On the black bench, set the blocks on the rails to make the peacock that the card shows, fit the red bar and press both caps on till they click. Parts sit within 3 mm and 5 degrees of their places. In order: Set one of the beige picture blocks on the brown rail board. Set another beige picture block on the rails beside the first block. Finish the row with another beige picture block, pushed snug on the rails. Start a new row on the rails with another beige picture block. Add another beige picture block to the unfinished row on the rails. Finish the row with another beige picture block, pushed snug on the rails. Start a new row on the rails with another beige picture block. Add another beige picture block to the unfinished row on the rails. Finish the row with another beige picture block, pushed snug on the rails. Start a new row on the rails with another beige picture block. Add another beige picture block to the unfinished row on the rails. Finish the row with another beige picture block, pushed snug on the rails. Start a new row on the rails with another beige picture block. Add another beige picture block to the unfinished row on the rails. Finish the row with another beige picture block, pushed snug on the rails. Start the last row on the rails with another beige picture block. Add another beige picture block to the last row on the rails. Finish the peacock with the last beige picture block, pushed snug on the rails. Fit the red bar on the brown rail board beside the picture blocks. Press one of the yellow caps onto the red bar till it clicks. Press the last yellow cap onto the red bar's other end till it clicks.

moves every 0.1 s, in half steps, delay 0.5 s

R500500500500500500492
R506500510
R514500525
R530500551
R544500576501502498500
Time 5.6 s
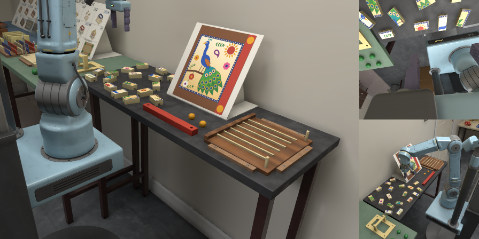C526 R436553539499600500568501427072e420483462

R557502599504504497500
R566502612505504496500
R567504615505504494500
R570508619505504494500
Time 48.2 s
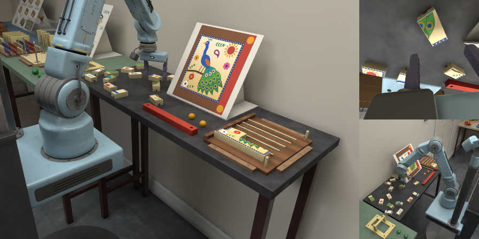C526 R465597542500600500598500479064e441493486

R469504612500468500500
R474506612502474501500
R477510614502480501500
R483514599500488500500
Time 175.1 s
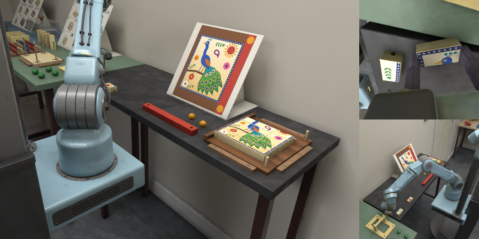C526 R405609573500600500536500593055e428520506

R575466437498518499500
R589478422500526500500e533440431
R590490420500532500500e527446433
R591496419500538500500
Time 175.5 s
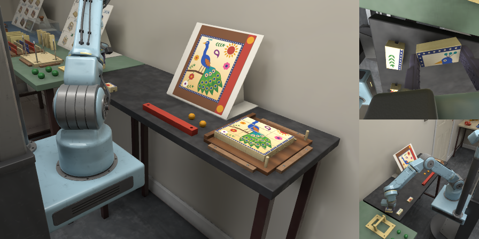C526 R407601571500600501537500593055e429517503

R590498420500540500500
R590500420498542499500
R590500420498546499500
R591498423498550499500
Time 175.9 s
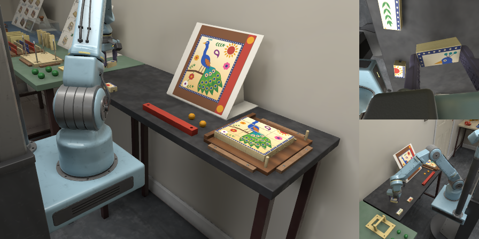C526 R423595557500600500551500586055e436505491

R590498425500550500500
R593500424500552500500
R592498426498552499500
R596498426498554499500
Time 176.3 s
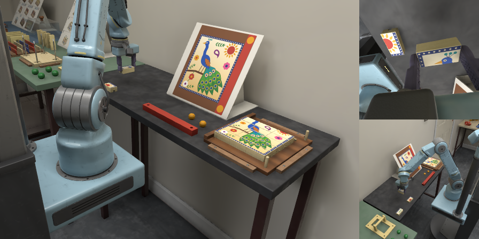C526 R442595540500600500575500566055e442496477

R595500428500554500500
R598500427500554500500
R597500428498552499500
R603500427498552499500
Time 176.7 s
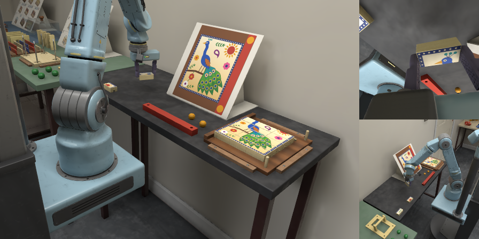C526 R462595523500600500595500533055e446491466

R604500428501550498500
R605500430501546498500
R609500428500546500500
R607500431500542500500e542514506
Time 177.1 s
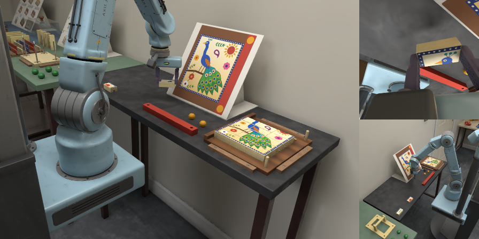C526 R483595508500600500600500492055e451488459

R608500434501538498500
R612502436498532499500
R617502434498528499500
R615504442500522500500
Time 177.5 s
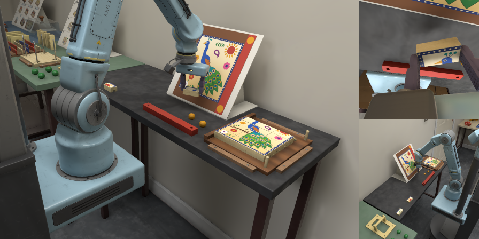C526 R506595492500600501590500457055e458489455

R616506449500516500500
R601512466500508500500
R581516478
R550520490
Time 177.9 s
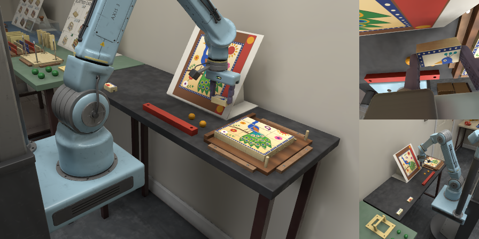C526 R530595478500600501575500434055e469492456

R526522498
R509512500
R502504501
hold
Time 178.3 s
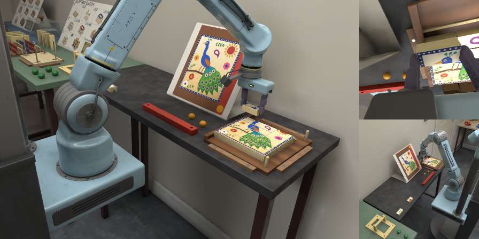C526 R553596468500600501568501427055e485500457

hold
R500510500
R498520499
R498522499
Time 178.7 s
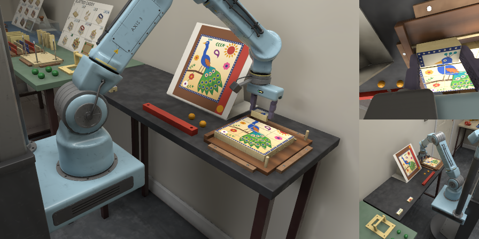C526 R558600467500600501568501427055e491505458

R498518499
R500514500
R500512500
R500510500
R500508500500500500510
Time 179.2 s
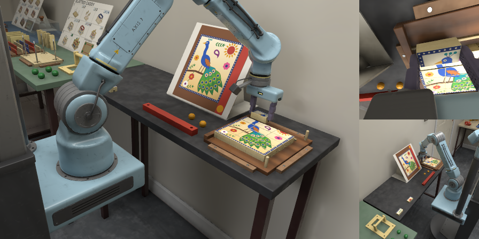C526 R558602467500600501568500427055e492505458

R500508500500500500509
hold
hold
hold
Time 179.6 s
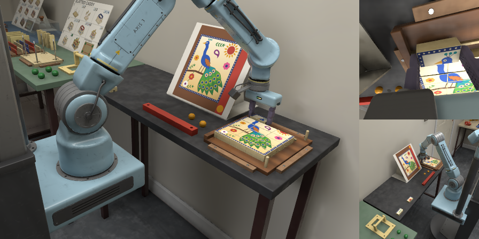C526 R558605467500600501568500427055e493506459

hold
hold
hold
R499482502
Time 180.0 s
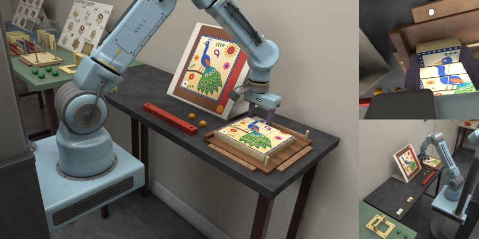C526 R558606467500600501568500427055e494507459

R495468502
R473462509
R446466517
R415474531
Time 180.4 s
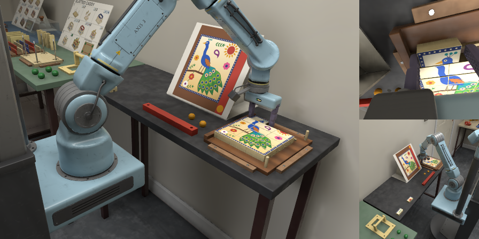C526 R558606467500600501568500427064e494507459

R393484542
R380492551
R381496553
R380498555500500500500
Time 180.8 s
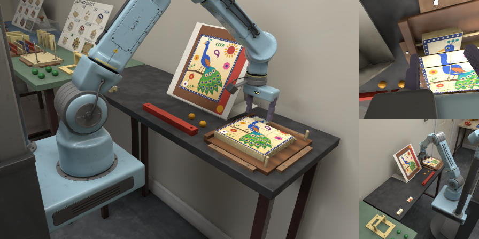C526 R554600469500600501568501427064e490504458

R380498558
R380500560
R383500562
R385500562
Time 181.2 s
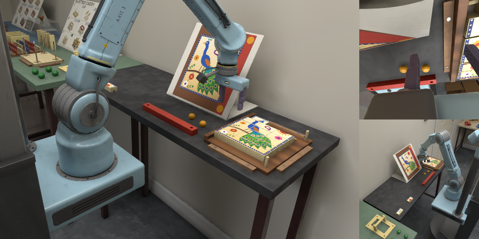C526 R531597477500600501568500427064e474495458

R383500566
R386500565e450496515
R384500569e451500517
R387500568
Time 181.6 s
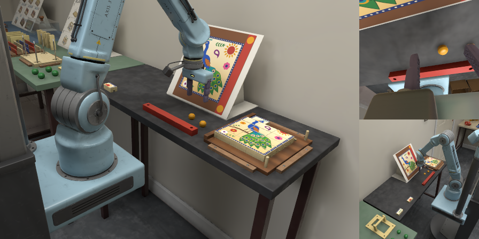C526 R505597490500600501568500427064e459490457

R388500569
R387500572500500500500
R391502572
R394502571
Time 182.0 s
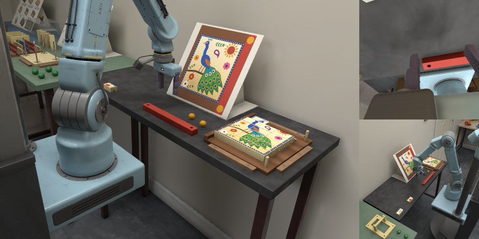C526 R480597504500600500568500427064e448488458

R392502575
R393502578
R394502580
R398502580
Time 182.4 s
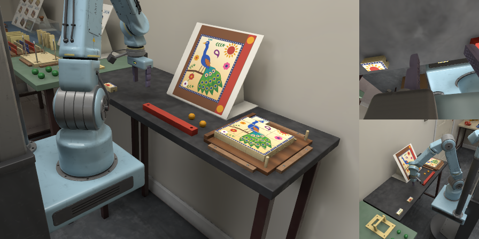C526 R456597519501600500568499426064e439489463

R399502583
R403504585
R406508582
R420514573
